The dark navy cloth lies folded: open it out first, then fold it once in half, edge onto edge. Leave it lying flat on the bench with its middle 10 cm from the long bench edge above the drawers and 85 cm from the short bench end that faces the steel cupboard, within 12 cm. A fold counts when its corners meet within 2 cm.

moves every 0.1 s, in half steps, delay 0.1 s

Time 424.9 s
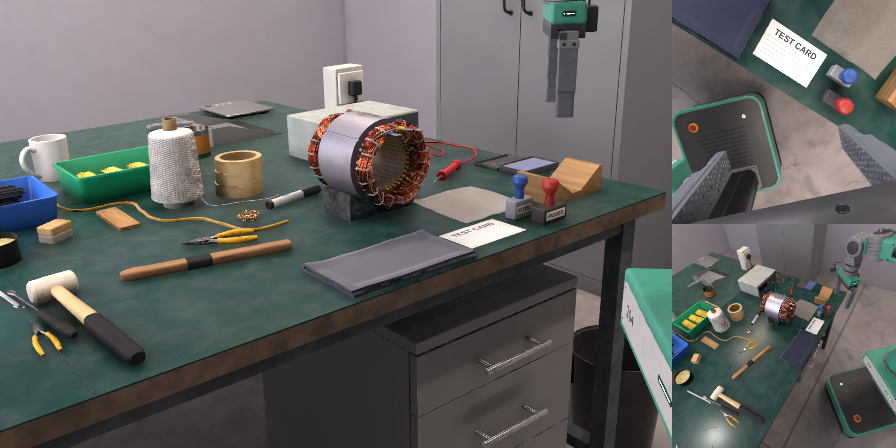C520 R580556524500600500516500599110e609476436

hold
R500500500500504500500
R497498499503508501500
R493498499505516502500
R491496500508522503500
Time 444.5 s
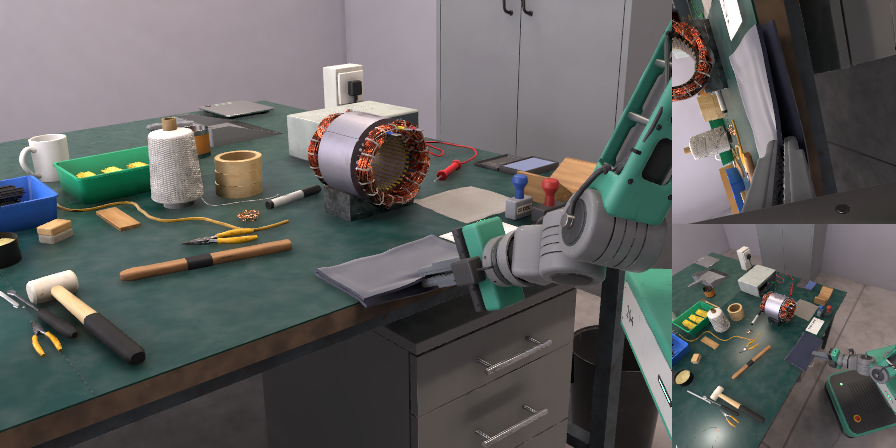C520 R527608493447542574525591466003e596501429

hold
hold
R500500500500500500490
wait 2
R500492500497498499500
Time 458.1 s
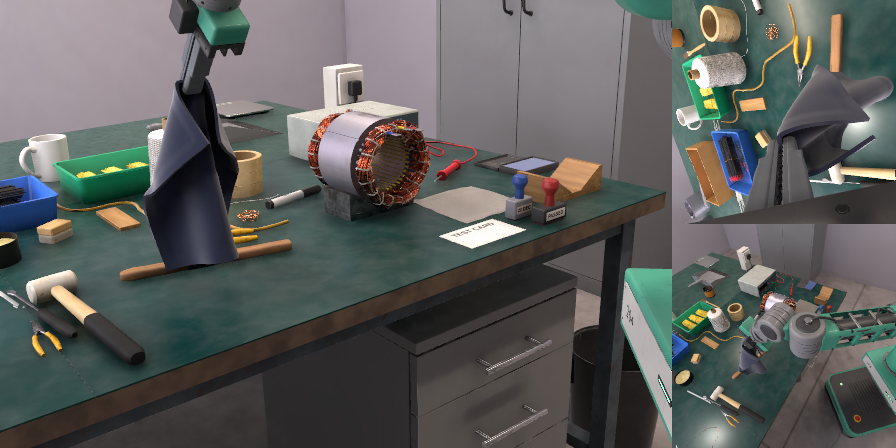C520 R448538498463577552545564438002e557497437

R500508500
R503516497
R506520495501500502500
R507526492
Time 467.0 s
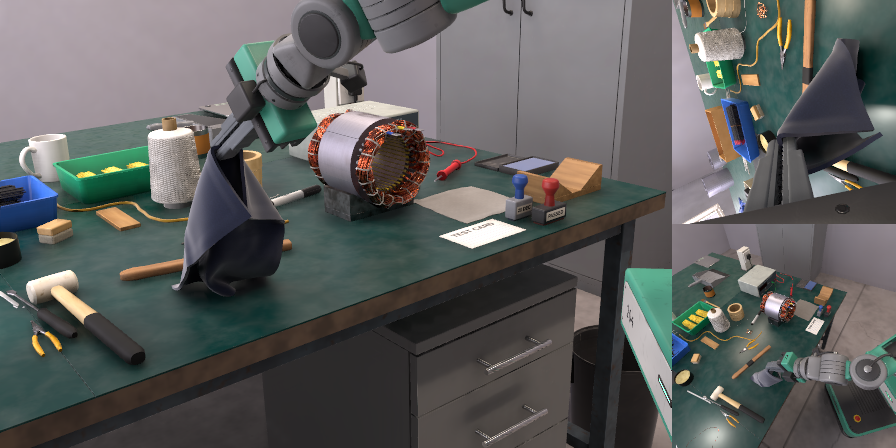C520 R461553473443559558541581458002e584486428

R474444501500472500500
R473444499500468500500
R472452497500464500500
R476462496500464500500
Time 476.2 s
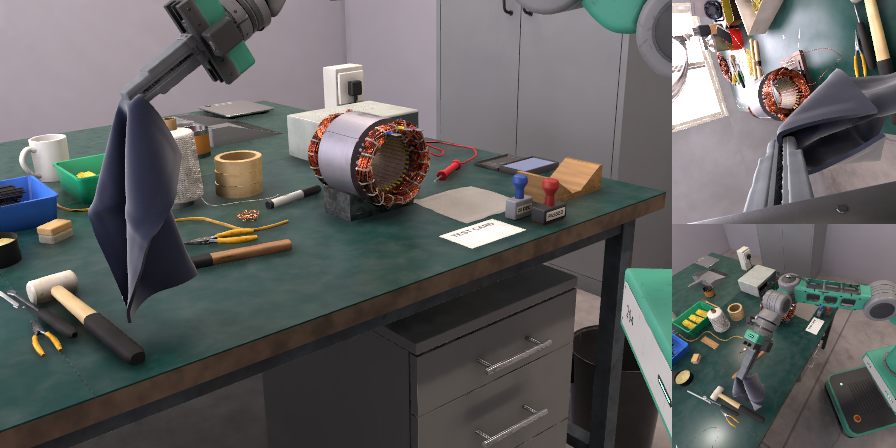C520 R437536463429550450541587529002e562504465

hold
R503506503
R510516507
R514526511502500499500
R520530515
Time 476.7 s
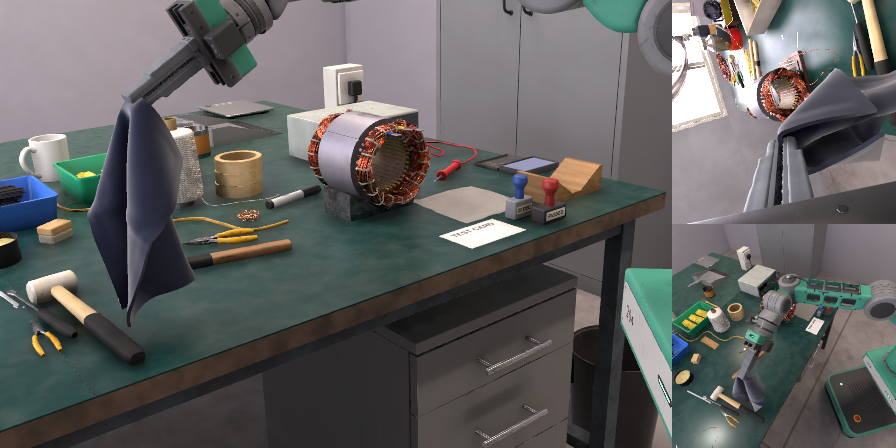C520 R438538464429550450541587529002e562504465

R529534520501498497500
R536534525503498497500
R541532532503500497500
R545528530503500497500
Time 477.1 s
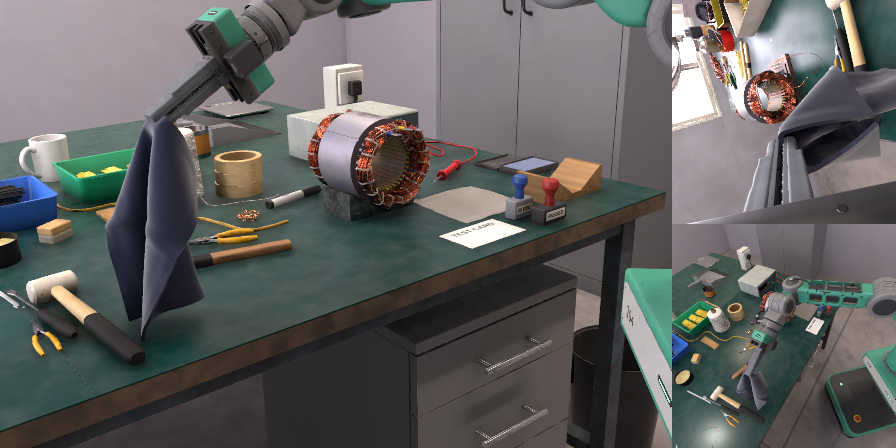C520 R444545468430551450542586530002e565503466

R547526531503500497500
R547526531504498494500
R547526531
R547526531503500497500
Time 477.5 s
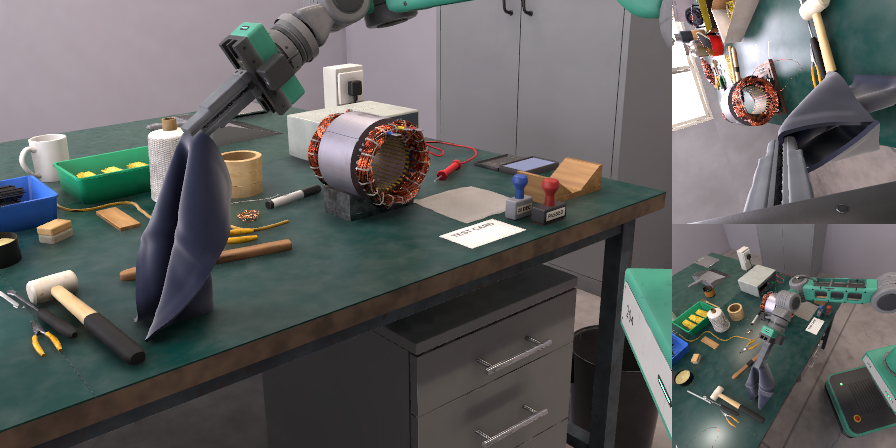C520 R453550474431554451544584531002e570501467

R547526529503500497500
R547528531504500494500
R544530533
R541532532503498497500
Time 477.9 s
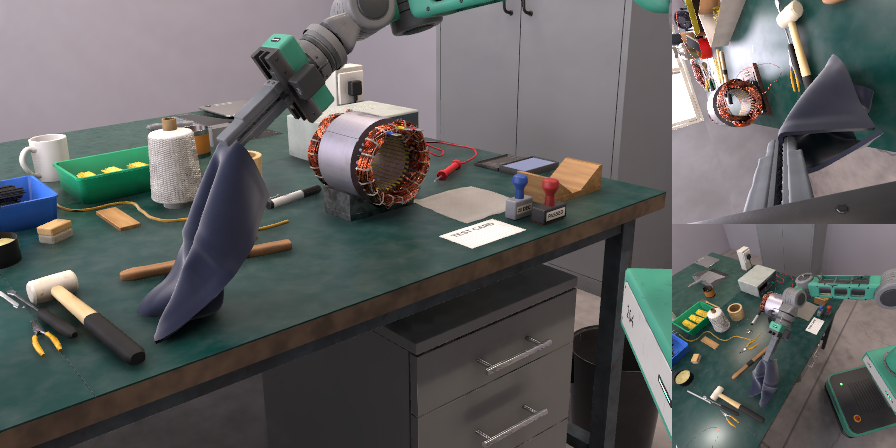C520 R463556481433556452546583532002e575499469

R541530532505498496500
R540530530504500494500
R541530527
R543532526503500497500
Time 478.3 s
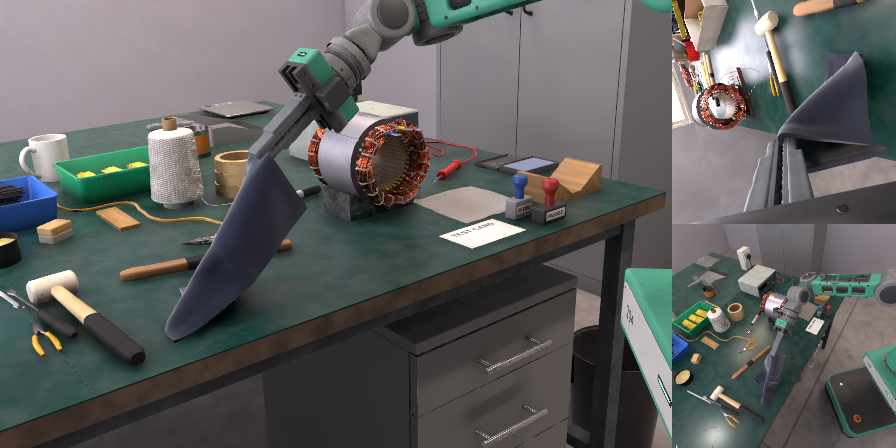C520 R471562487434559453548581534002e578500471

R545532530503500497500
R546530532505500496500
R546532534
R546528532503498497500
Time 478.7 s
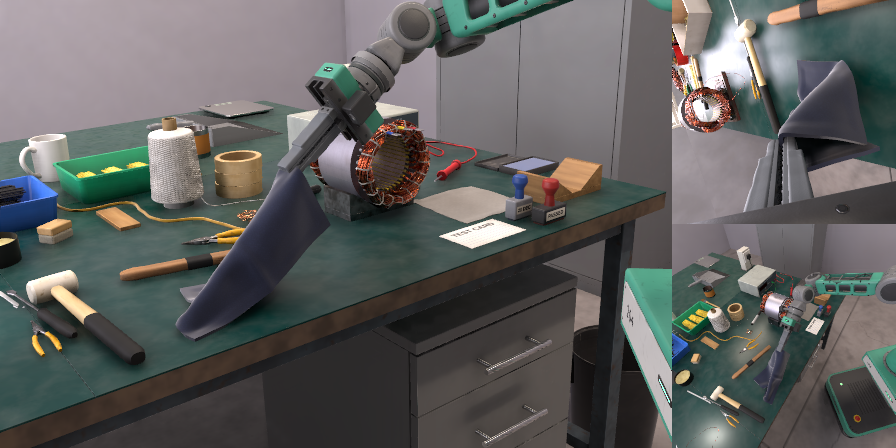C520 R480568493435561454550579535002e582500473

R543530531502498495500
R538530531
R534526526501500497500
R532522521
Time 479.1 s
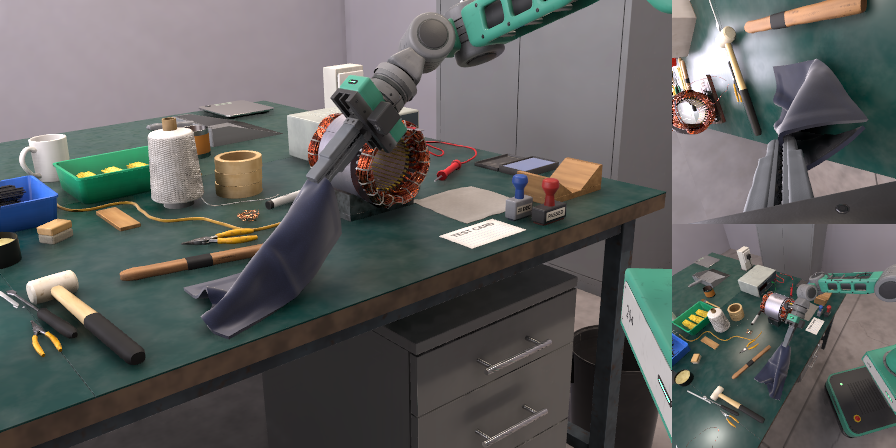C520 R489574500437563454551578537002e585502476

R525516515501500497500
R518512511
Re505508497
R503502501502500499500
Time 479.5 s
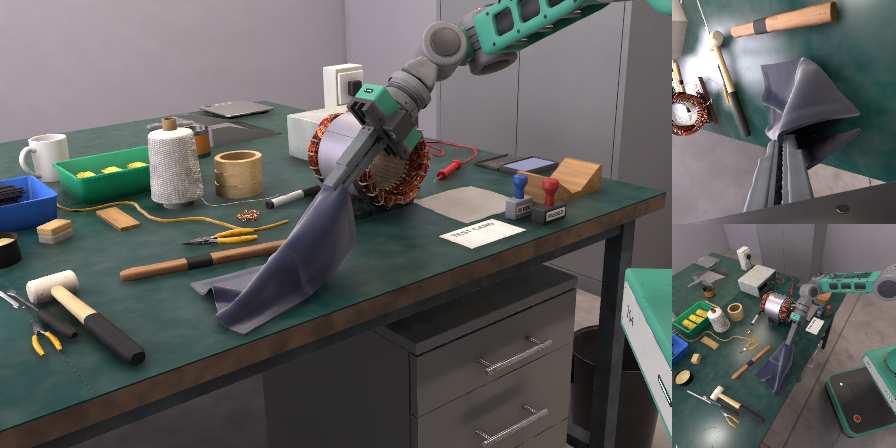C520 R495578503438564455552577537002e586503478

hold
R500500500
hold
hold
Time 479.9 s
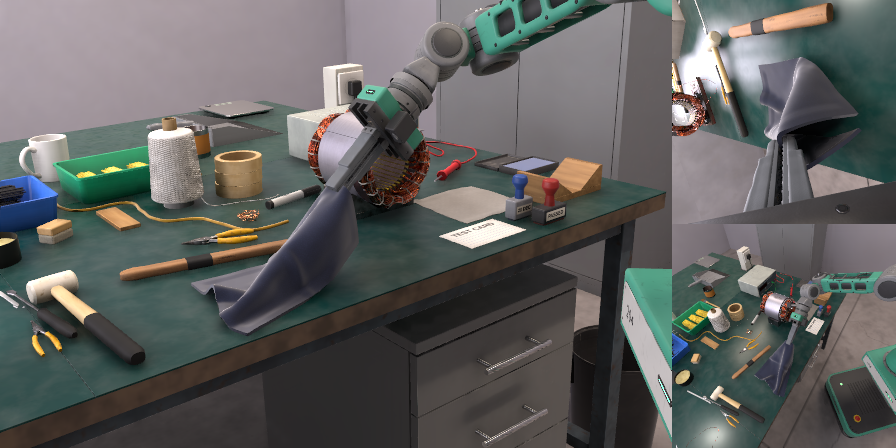C520 R495578504438564455552577537002e587503478

hold
hold
hold
hold
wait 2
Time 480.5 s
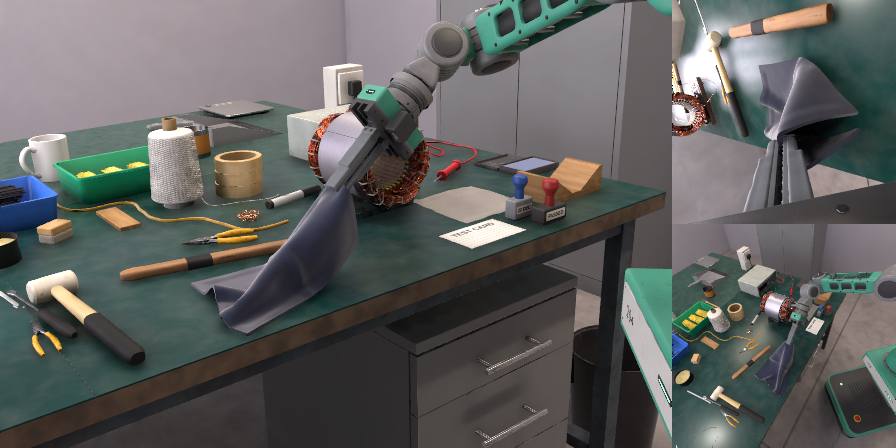C520 R495578504438564455552577537002e587503478

hold
hold
hold
R500506500
R501512502502500499500
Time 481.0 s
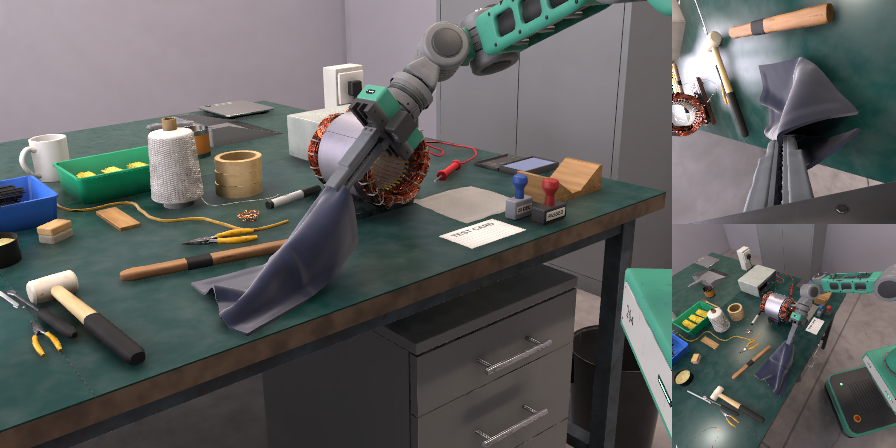C520 R495578504438564455552577537002e587503478

R500520500
R500526500
R501536497
R504540498
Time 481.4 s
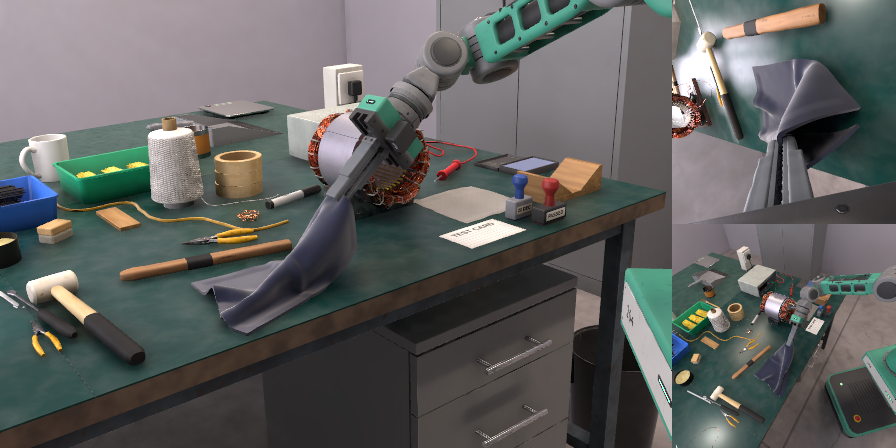C520 R495583504438564455552576538002e586504478

R506538493
R508534490
R515532480
R519530474
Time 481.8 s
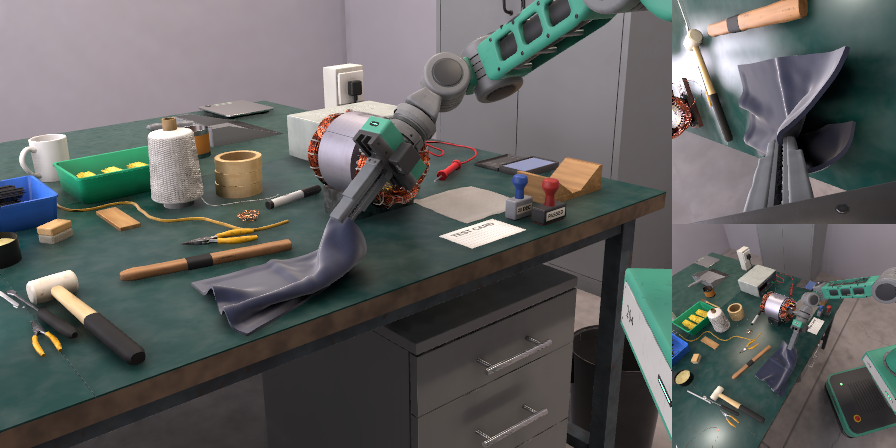C520 R496591502438564455552577538002e586506478

R521528468502498499500
R519530469
R517530475
R514530483501498497500
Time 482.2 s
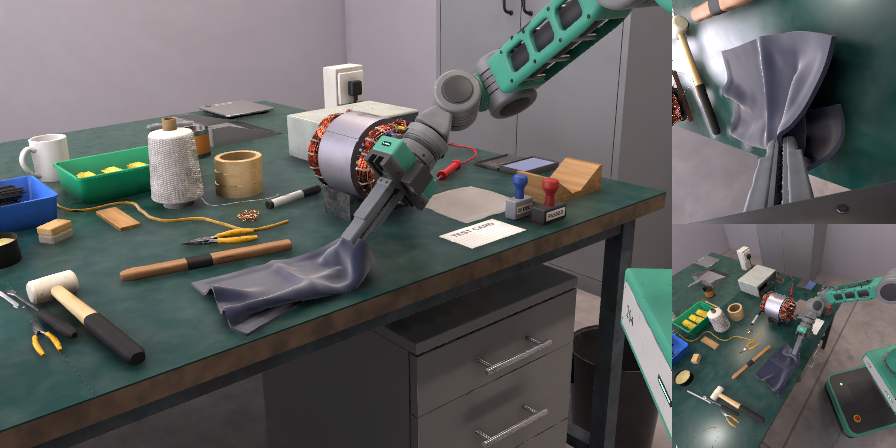C520 R500597496438565455552576538002e588505475

R516530492
R516528501502500495500
R515520504502500495500
R511512504503500497500
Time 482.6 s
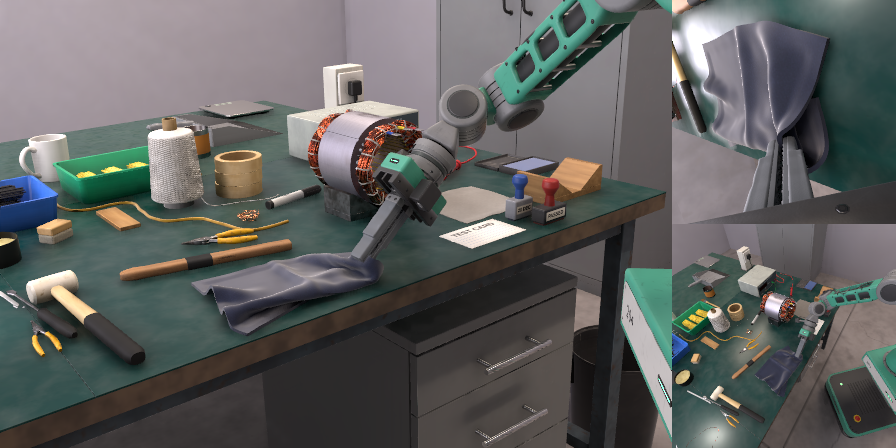C520 R503603495440566455553575539002e588506475

R506506504
hold
hold
hold
R500500500503500497500
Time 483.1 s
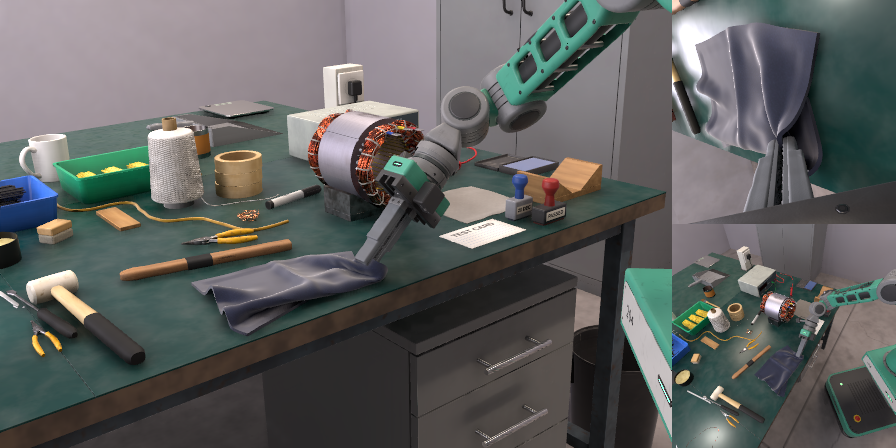C520 R505604495440567456554574540002e589506475

R499500498506500493500
R497500497508500490500
R495500498512500483500
R493502499515500480500
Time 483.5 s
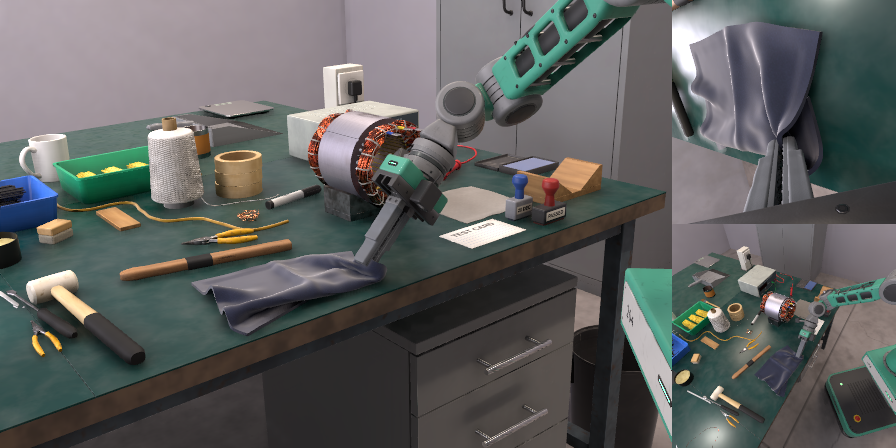C520 R504604495444572459558570542002e588504473

R492500497518502476500
R492500497519502474500
R493498499519502474500
R493500499519500474500
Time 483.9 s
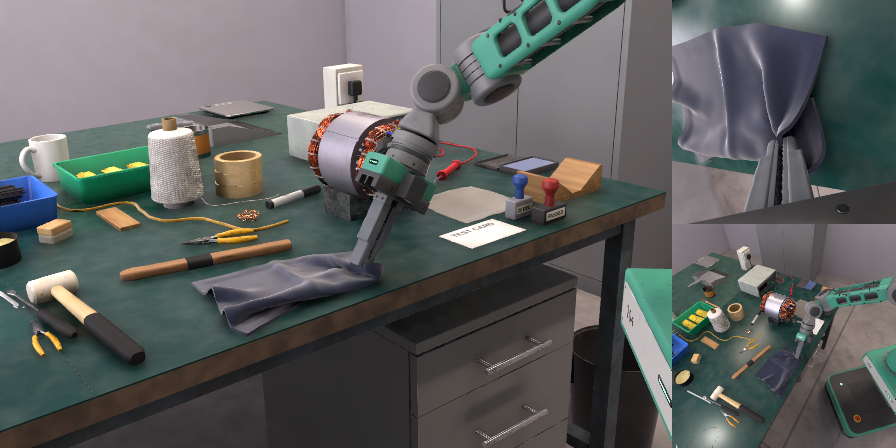C520 R502604494458586469570552550002e586498464

R493500499520500476500
R493500499520500476500
R493500499520500476500
R495504498519500474500
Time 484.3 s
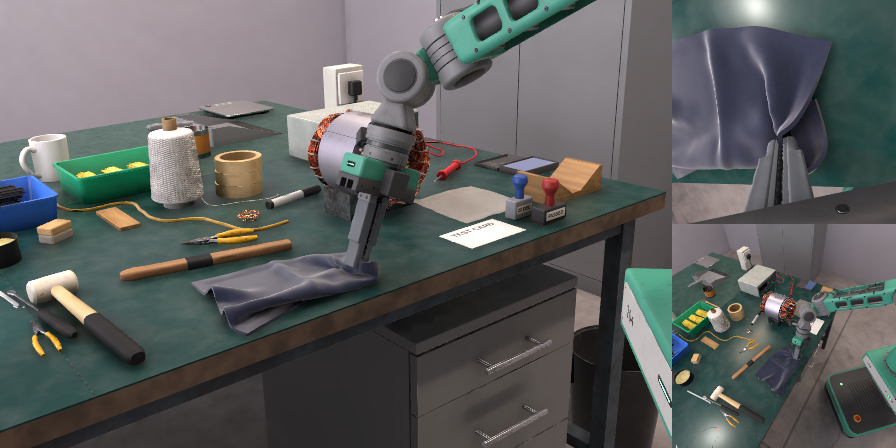C520 R501604494472594480576535555002e583496459

R497504497517500475500
R497502497516500477500
R496502500514500483500
R496500500511500486500
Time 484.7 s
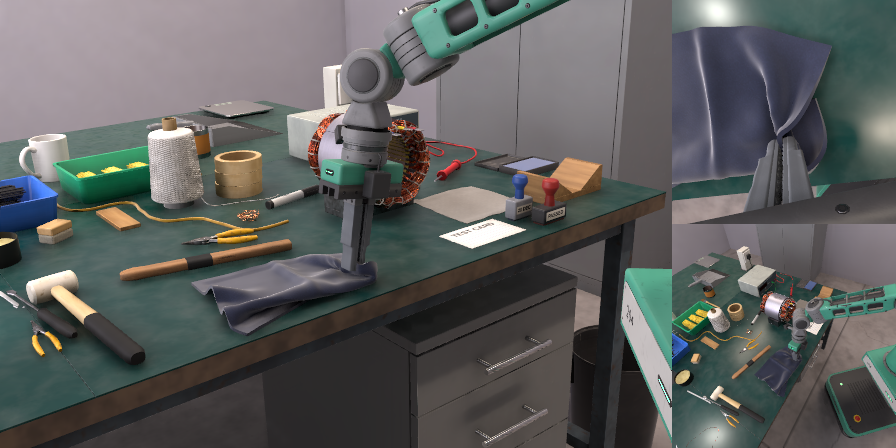C520 R500605494487599490580516558002e579496455

R498502501508500490514
R500502500504500494512
hold
hold
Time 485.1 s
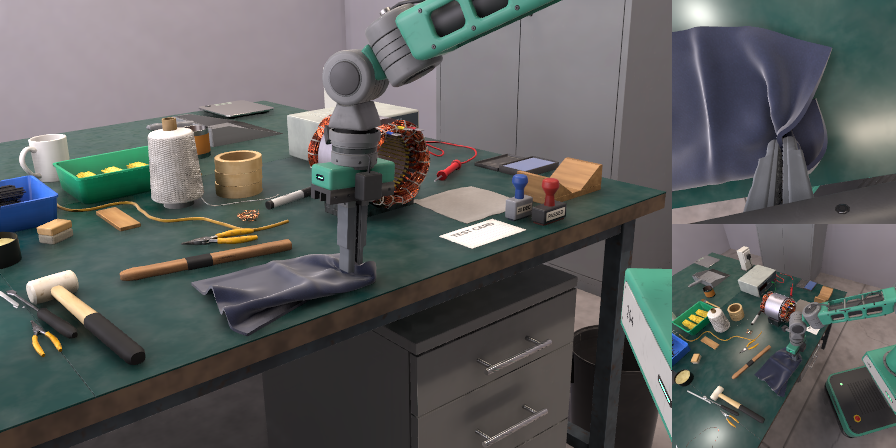C520 R500605494493600494581509558002e576497453

Re507508497
hold
R501498502
R503488505
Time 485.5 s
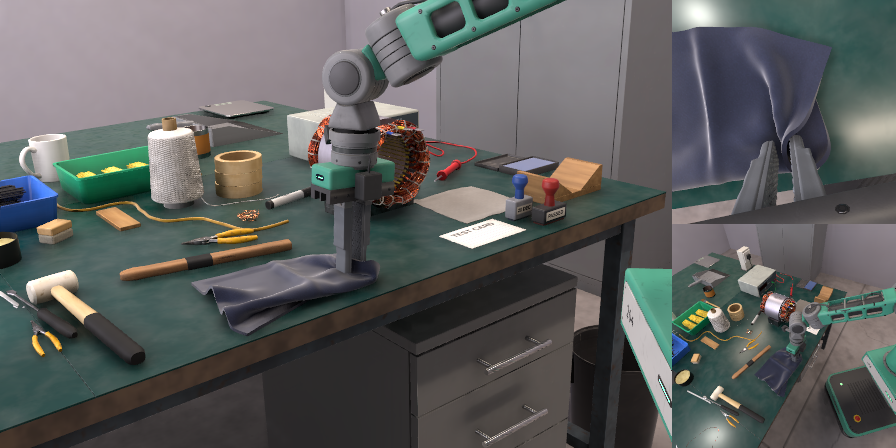C520 R500605494493600495581509558014e576498453

R506478508
R513470514
R518472520
R516476526
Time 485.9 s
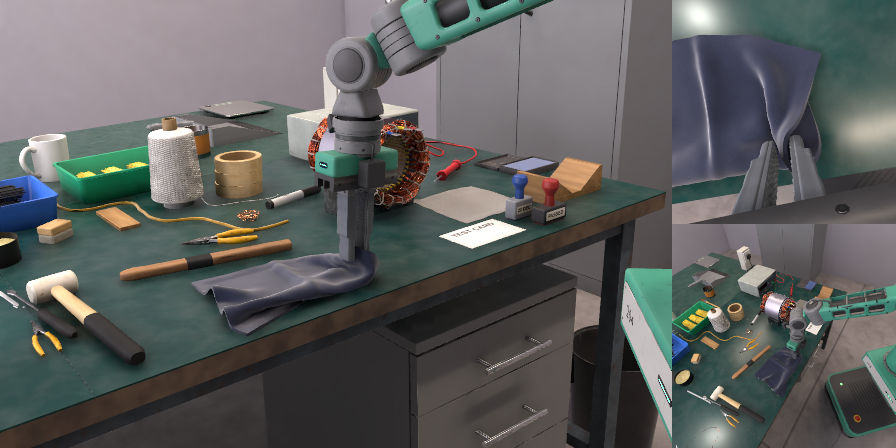C520 R502600496493600495581509558014e578496453

R513484523
R506492513
hold
R501500502
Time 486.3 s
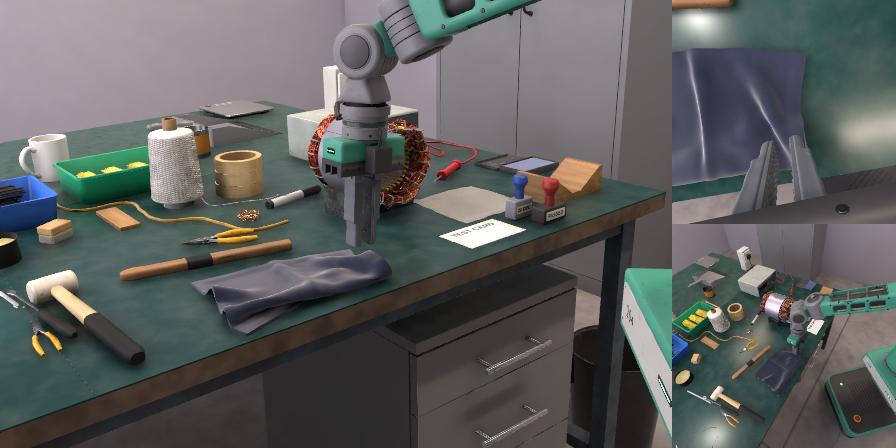C520 R504597500493600495581509558014e579495454

hold
hold
R501500502503500501503
R504500505
R510502508502500499500
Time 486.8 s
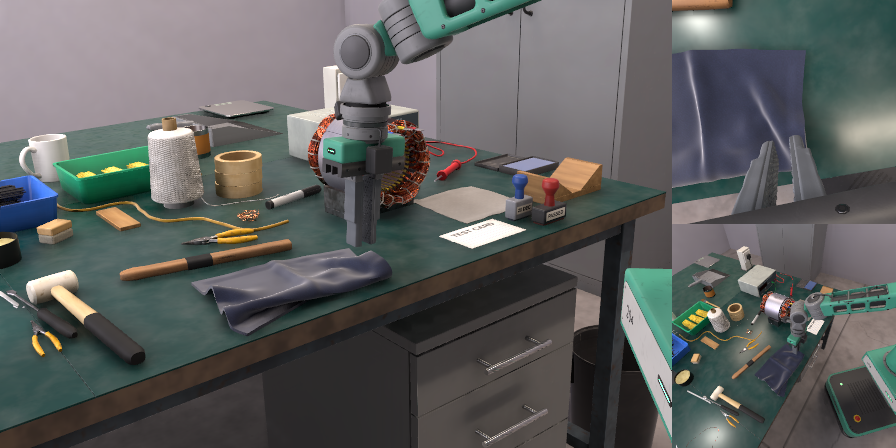C520 R504597500493600495581508558014e579495454

R515504513501500497496
R517506514501500497500
R518506516503500497491
R518508516503500497500
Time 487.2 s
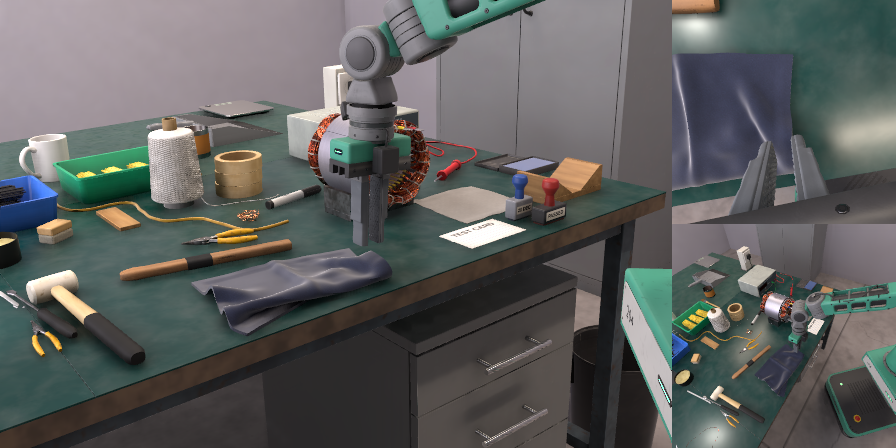C520 R507598503494600496581507558014e580495454

R519508513503500497500
R518512511503500497500
R517514512503500497500
R511518510503500497500
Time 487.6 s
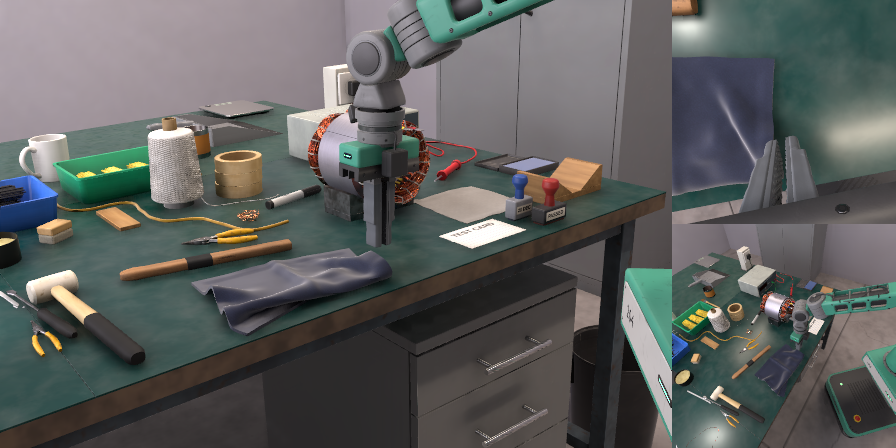C520 R511600505497600498581504558007e581495454

R509520509503500497500
R504526505503500497503
R503530501503500497503
R500526500501500497503
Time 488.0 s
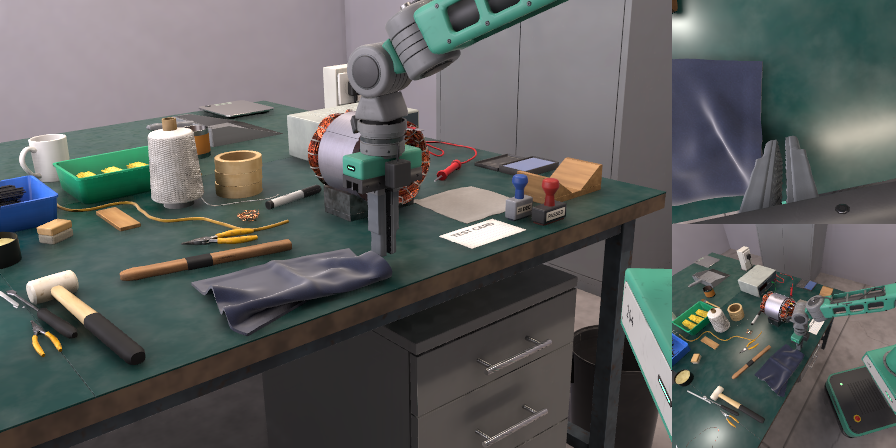C520 R513605507499600500581501558007e579496455

R496516500502500499503
R488508499502500499503
R481504493500500500496
R475500489
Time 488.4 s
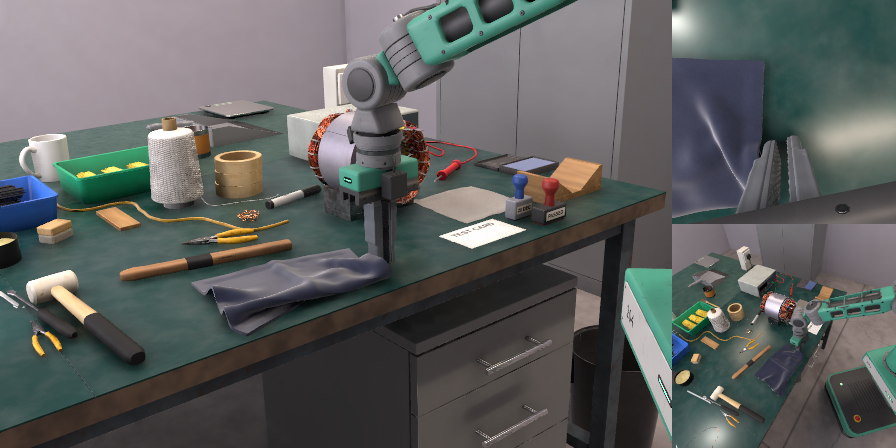C520 R511608507500600500581499558008e577498456

R473498488
R472498491
R473498495
R478498501
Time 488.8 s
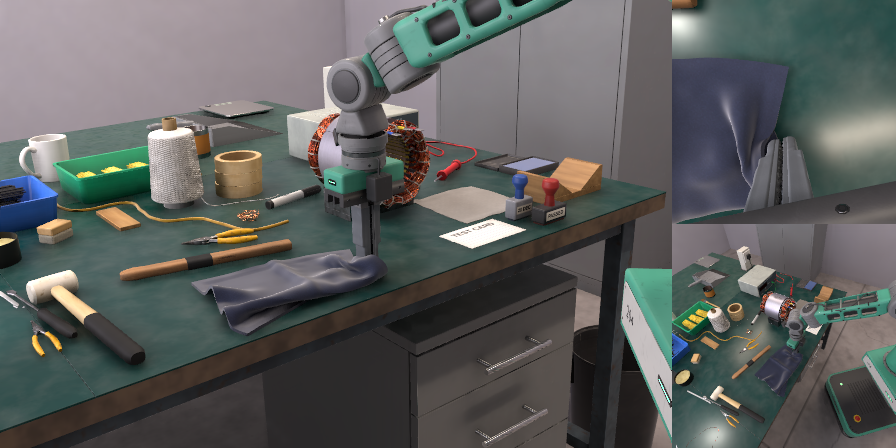C520 R506608505500600500581500558002e574500456

R483500506
R485500507
R490500507
hold
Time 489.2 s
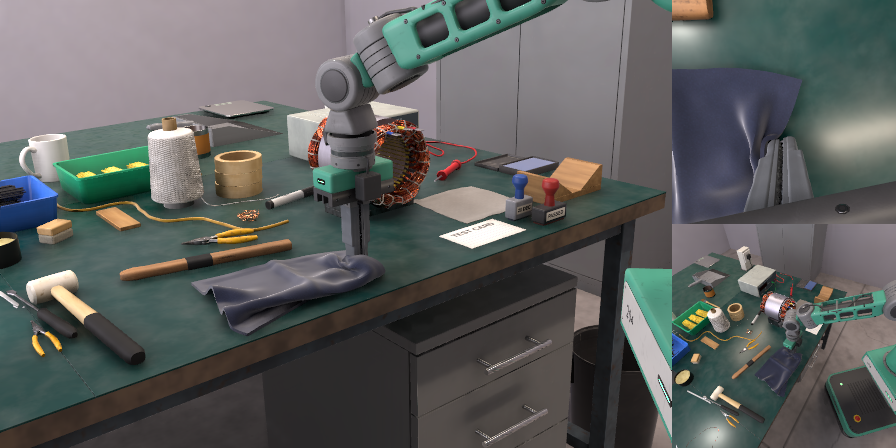C520 R502608506500600500581500558002e572501457

Re505506497
hold
hold
hold
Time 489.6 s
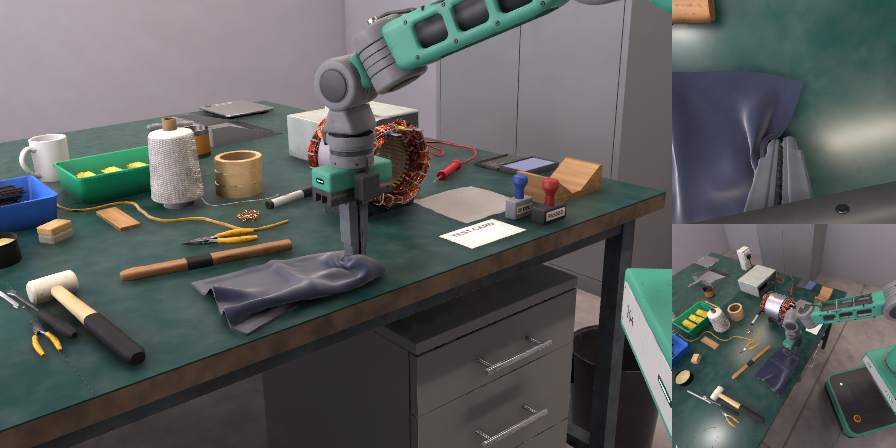C520 R502608506500600500581500558002e572502457

hold
R499502498
R499504498
R499506498
R500506500
R499504498
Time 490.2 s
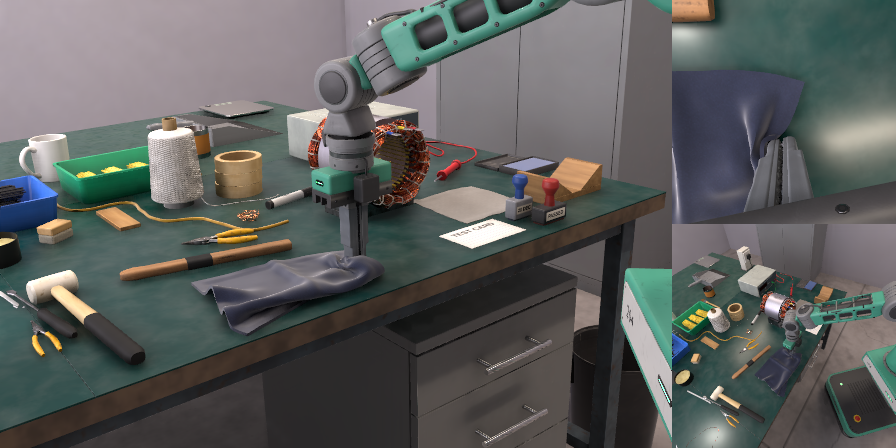C520 R502609506500600500581500558002e571502457

R499506498
hold
R500500500
hold
hold
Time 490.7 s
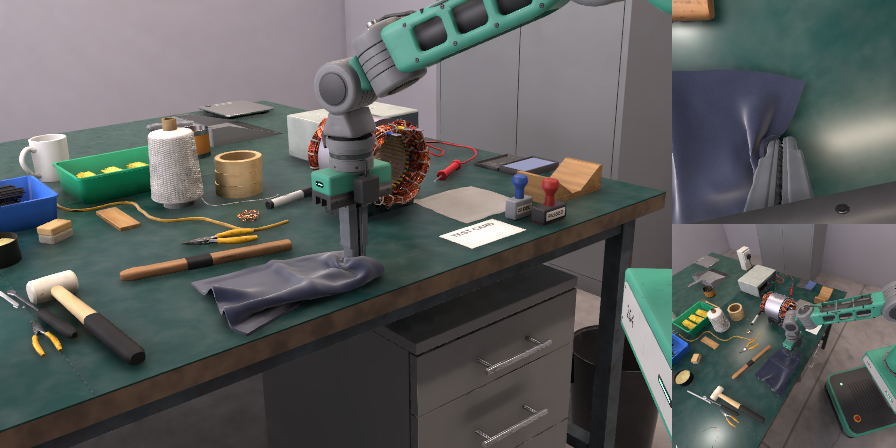C520 R502609506500600500581500558002e571502457

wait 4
R502502499
R504502500
R509502500
R514502498
R518502496
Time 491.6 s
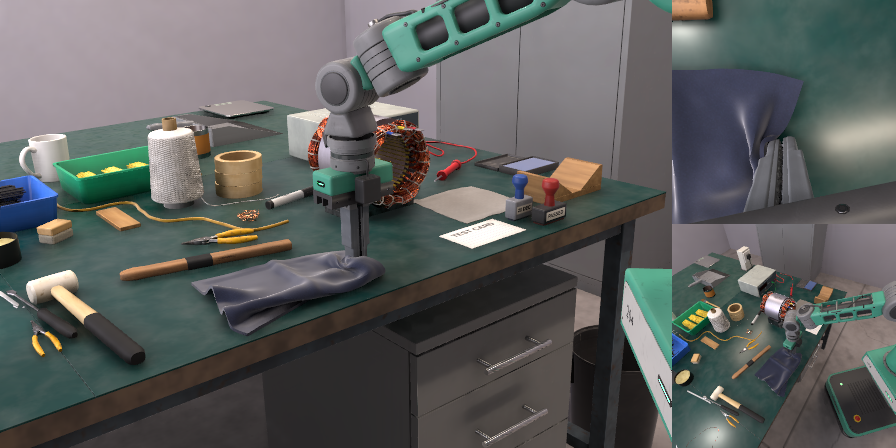C520 R502609506500600500581500558002e572502457

R520502495
R522502494
R521502493
R520502491
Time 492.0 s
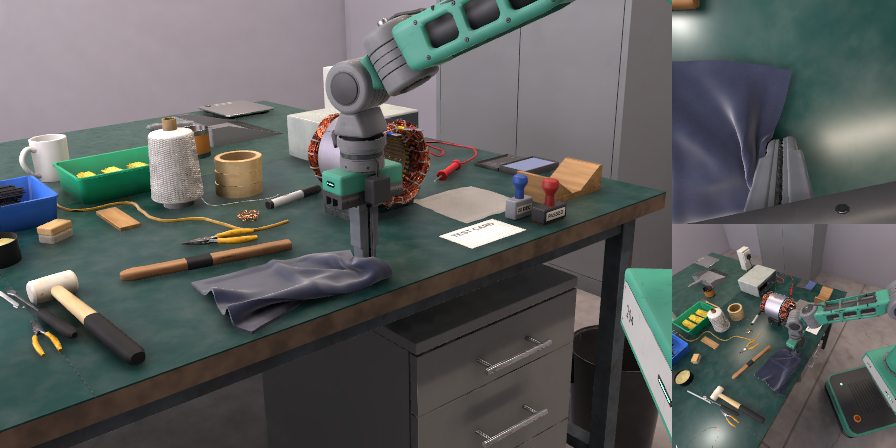C520 R506609505500600500581500558002e574500456

R519502489
R518502487
R518502487
R517502485
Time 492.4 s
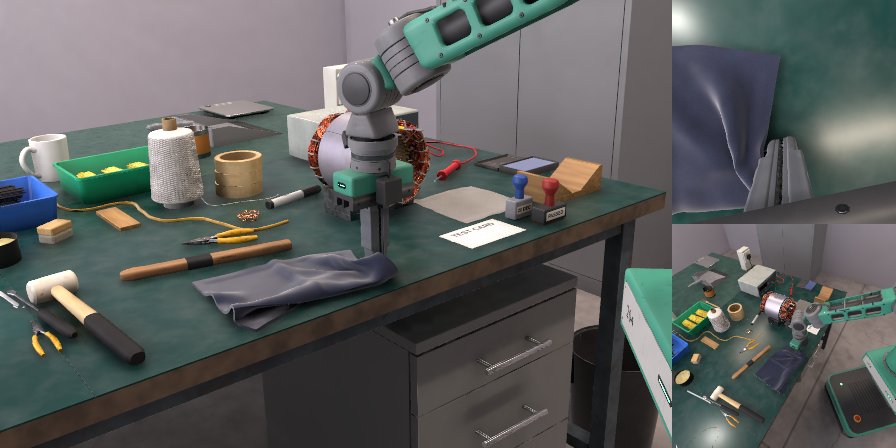C520 R510609503500600500581500558002e577498454

R517502485
R517502483
R516504482
R514502483
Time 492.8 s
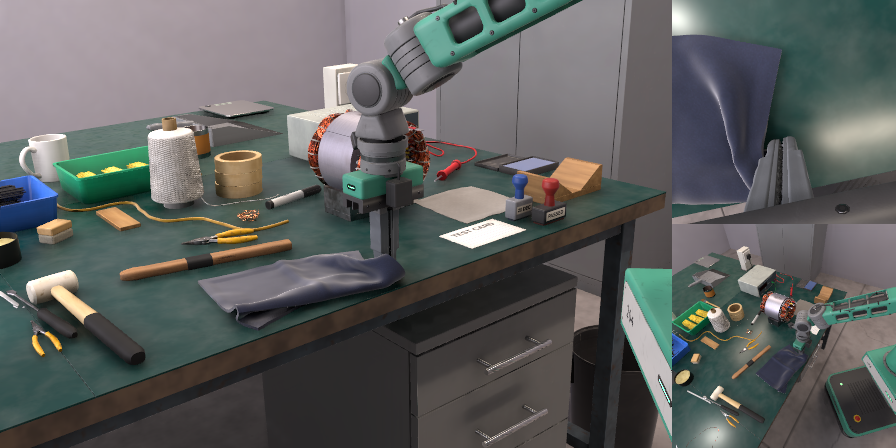C520 R513609500500600500581500558002e580496452

R514502483
R512502483
R512502483
R508502490
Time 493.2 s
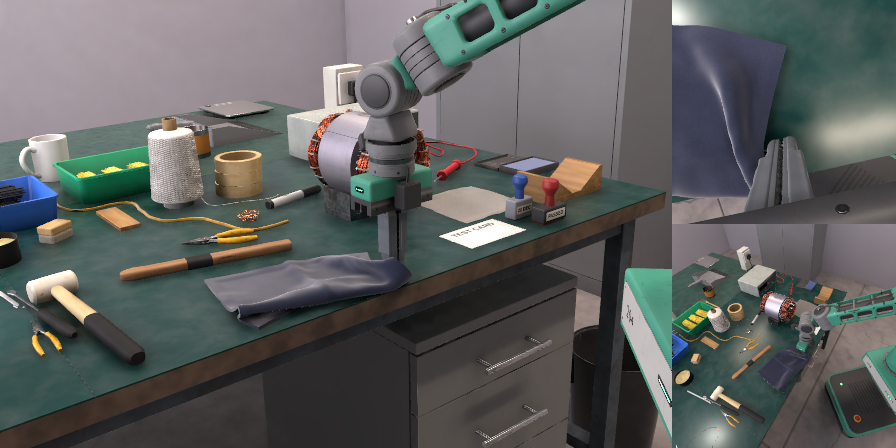C520 R516609496500600500581500558002e582495450

R507504492
hold
R503502497
R501502497
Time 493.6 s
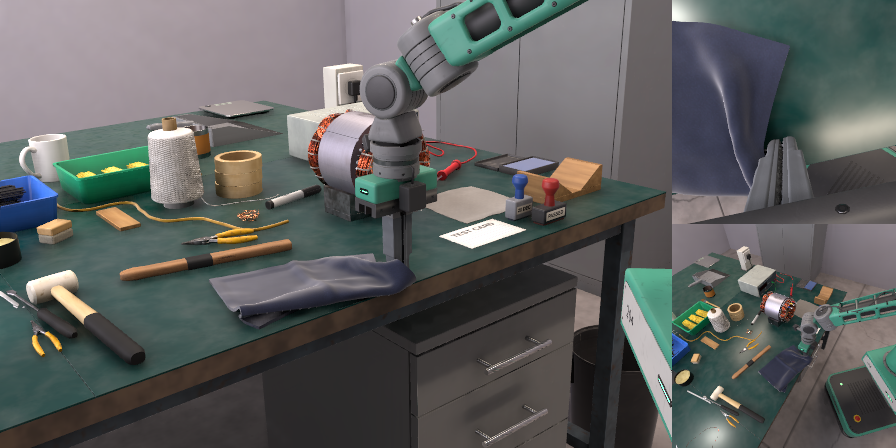C520 R517609495500600500581500558002e583494449

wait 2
R506504493
R511504486
R512504483
R512504483
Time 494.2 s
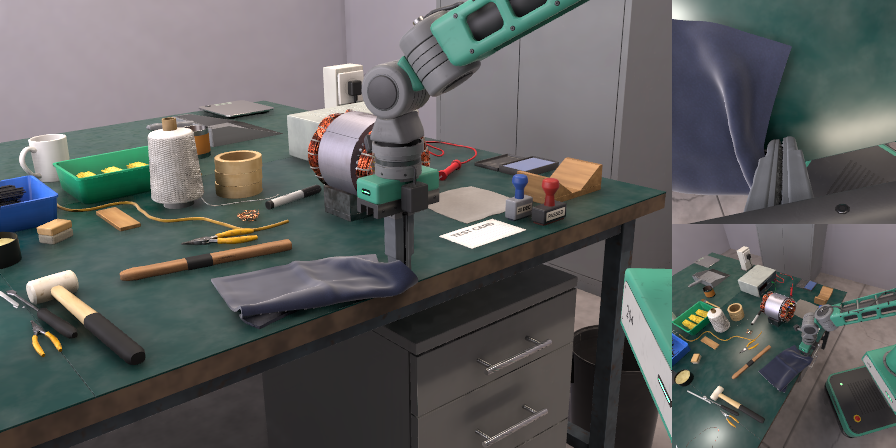C520 R518609494500600500581500558002e584494448

R513504485
R515502484499500498500
R515502484
R515502484
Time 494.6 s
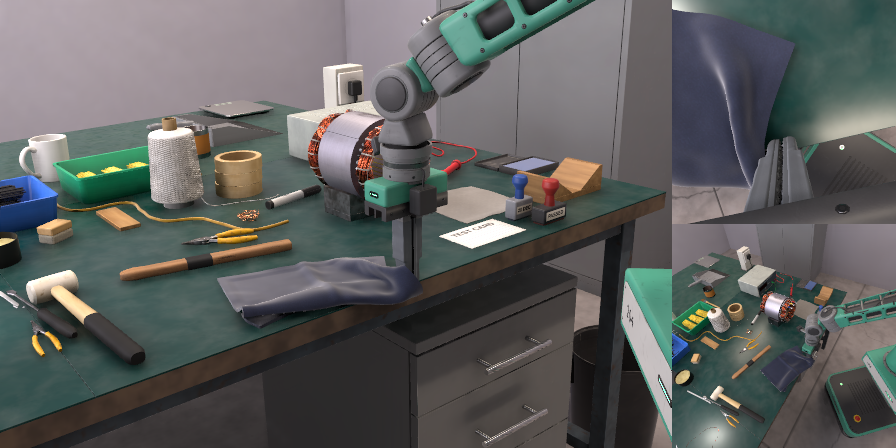C520 R521609490500600500581500558002e587492446

R513502485
R512502488
R513506490
R515508493
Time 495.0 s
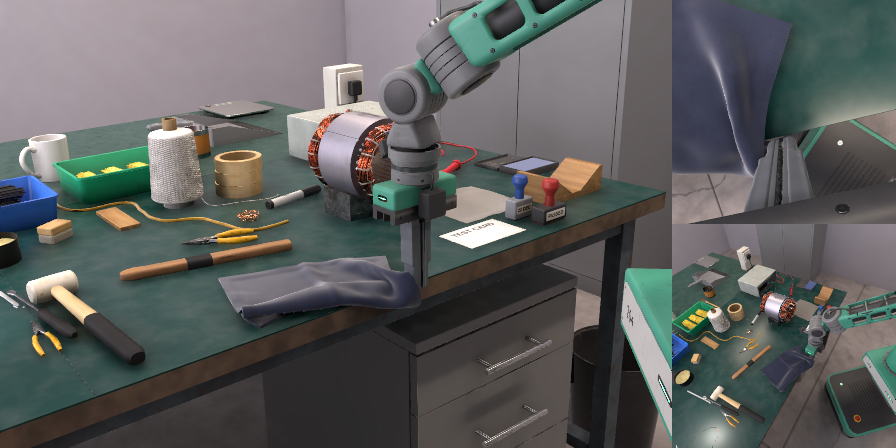C520 R523610488500600500581500558002e589491445

R520504500
R526496508
R523486511
R514484511
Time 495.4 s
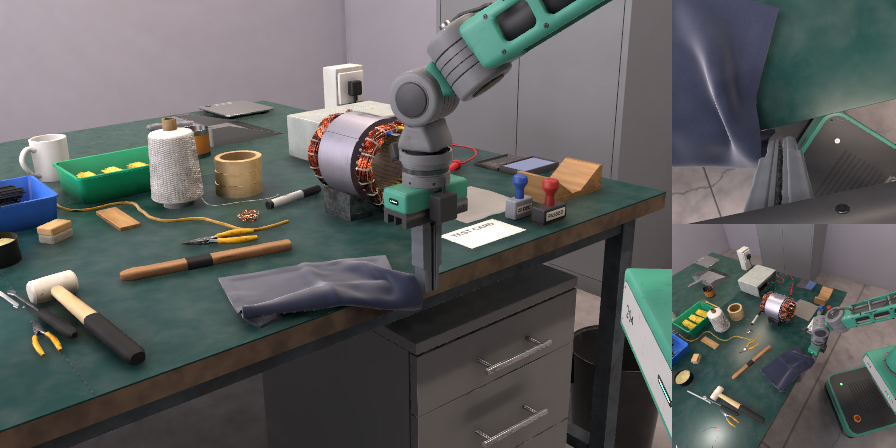C520 R527610487500600500581500558002e591491444

R507478510
R505474511
R502472510
R498474510
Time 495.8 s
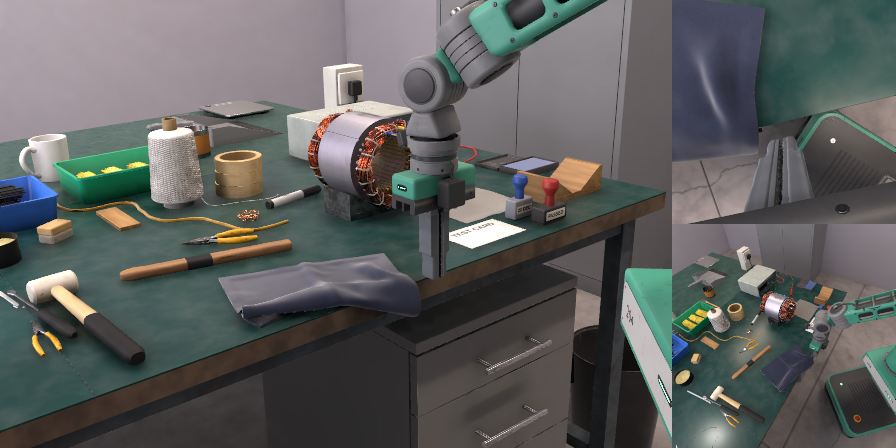C520 R529606490500600500581500558002e593489443

R492476512
R490478516
R487484515
R488486512
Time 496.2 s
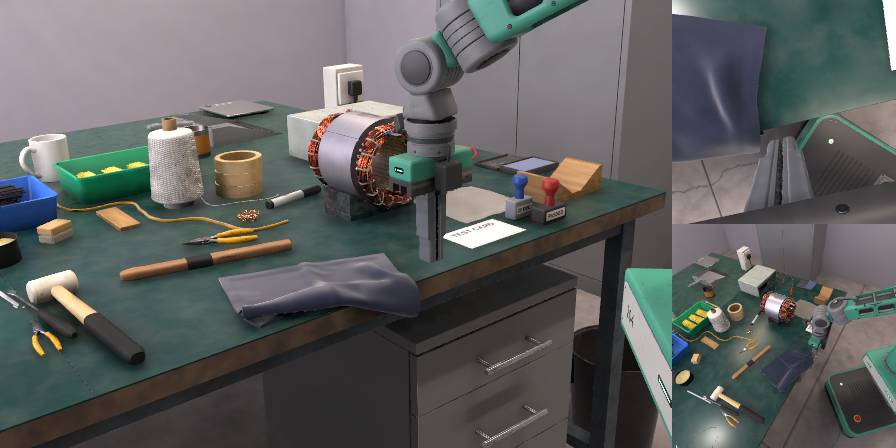C520 R528601492500600500581500558002e594488443

R489490510
R494494507
hold
hold
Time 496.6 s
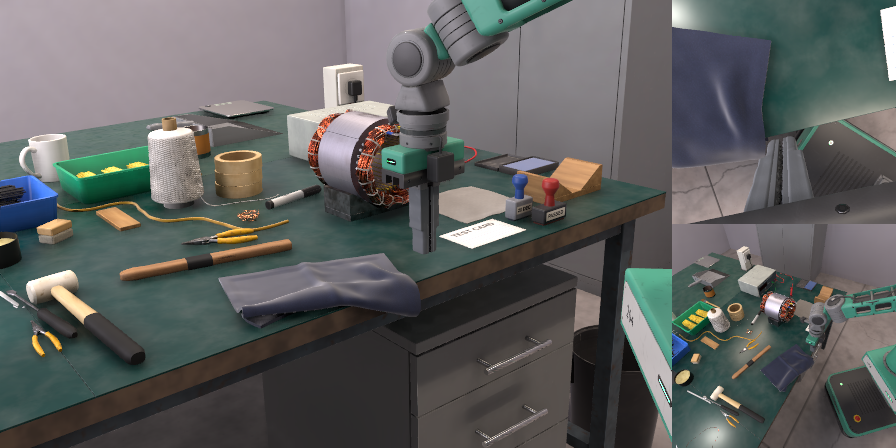C520 R526599494500600500581500558002e592489444

hold
R493498499500500500507
R486496498500502500518
R477492498500504500500
R471490496500506500535
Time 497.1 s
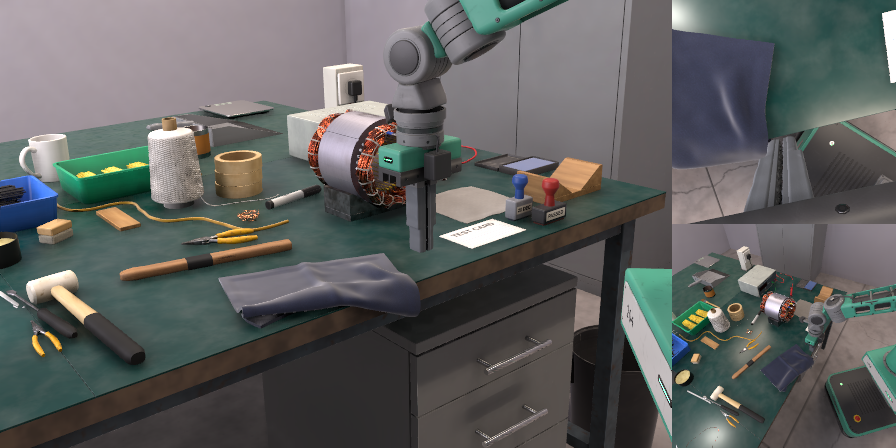C520 R525598494500600500582500558002e591489444

R463488495500508500500
R457488498500510500537
R453490500501510502500
R453492498500510500532
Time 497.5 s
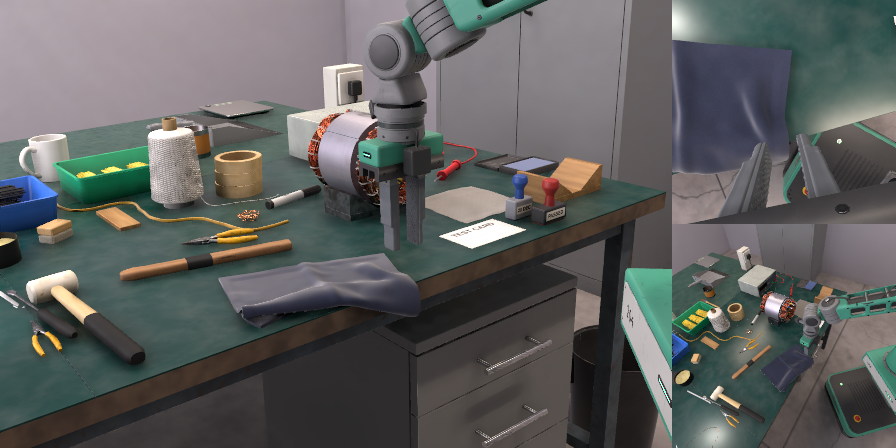C520 R518596494501600500585499553033e587490446

R454496495500512500500
R452498496500512500525
R454502495501512502500
R452502496499510503517
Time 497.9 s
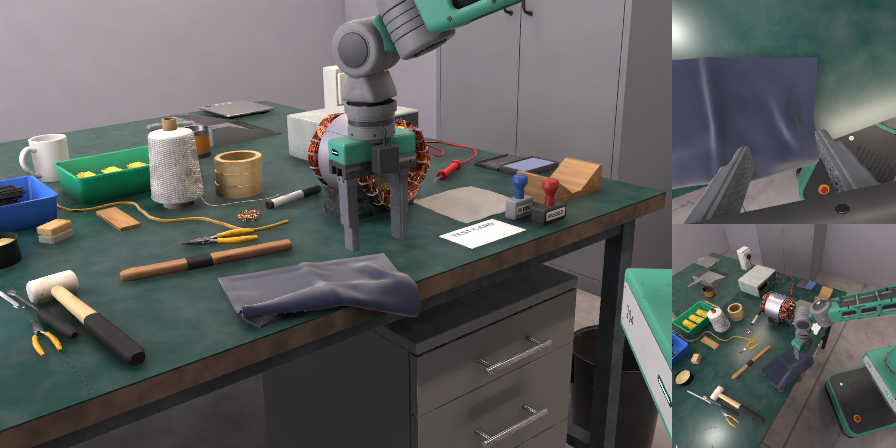C520 R508595493501600500589499546069e581492448

R452506496499510503500
R452508500500512500510
R452512500500512500500
R453516498501512502505
